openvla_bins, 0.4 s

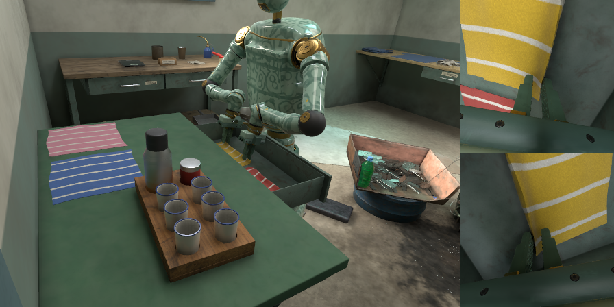R -22 -66 1471, -24 91 33, -84 -2 -54, 14. L 74 15 1332, -25 91 34, 83 2 56, 14. Base. Camera 1297, 6 -89 -45

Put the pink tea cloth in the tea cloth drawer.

137 123 131 138 137 111 33 136 123 130 139 138 110 33 128 128 128
